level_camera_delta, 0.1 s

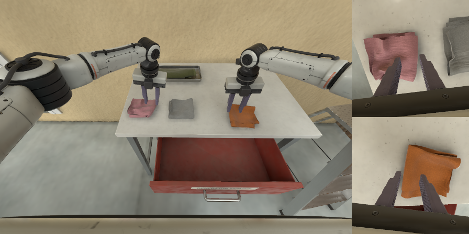R 276 477 420, 10 99 0, 99 -10 -12, 42. L -118 471 467, -11 99 6, 99 11 -6, 41. Base. Head 0 52. Camera 1328, 0 79 62, 100 0 0

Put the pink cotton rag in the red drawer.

R501509501499501499500 L501511502496511503501 B500500500 E500501
